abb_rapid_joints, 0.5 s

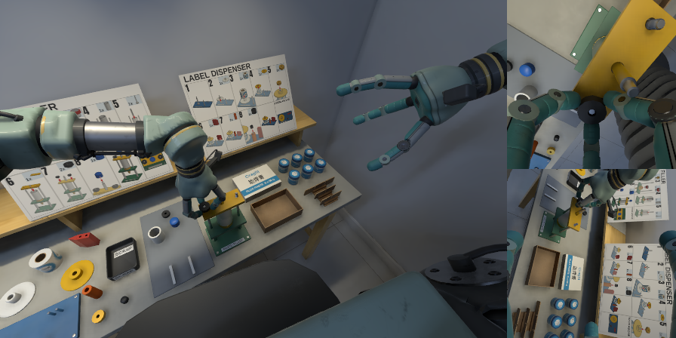R joints 27 126 -31 123 -23 56 146, 338 -329 1272, 38 71 -60, 90 -15 40, 142, tips 0 -82 147, 71 41 147, -71 41 147. L joints 98 12 -105 105 -112 89 -44, 431 -5 1023, 0 0 -100, -32 -95 0, 29, tips 0 23 146, 18 -11 146, -20 -11 146. Torso joints 465. Base. Camera 100 -29 1500, 64 -23 -73, -34 -94 0
T_ROB_R: MoveAbsJ [26.6,125.6,-31.4,123.5,-22.7,56.3,145.9], vmax, fine, tool0;
T_ROB_R: g_MoveTo 142.1;
T_ROB_R: Set_thumb [0.0,-81.8,146.7];
T_ROB_R: Set_index [70.7,40.7,146.7];
T_ROB_R: Set_middle [-70.7,40.7,146.7];
T_ROB_L: MoveAbsJ [97.7,12.4,-105.4,104.8,-112.4,88.9,-43.9], vmax, fine, tool0;
T_ROB_L: g_MoveTo 28.7;
T_ROB_L: Set_thumb [0.0,22.6,145.8];
T_ROB_L: Set_index [18.2,-10.9,145.7];
T_ROB_L: Set_middle [-20.1,-11.4,145.6];
Set_torso [464.9];
Set_base [0.0,0.0,0.0];

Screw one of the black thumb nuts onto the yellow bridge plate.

T_ROB_R: MoveAbsJ [26.6,125.6,-31.3,123.4,-22.7,56.3,145.9], vmax, fine, tool0;
T_ROB_L: MoveAbsJ [97.2,12.6,-104.7,104.9,-113.3,89.8,-36.2], vmax, fine, tool0;
T_ROB_L: g_MoveTo 28.3;
T_ROB_L: Set_thumb [0.0,19.6,146.8];
T_ROB_L: Set_index [20.3,-12.0,146.7];
T_ROB_L: Set_middle [-21.1,-12.3,146.7];
Set_base [0.1,-0.2,0.0];
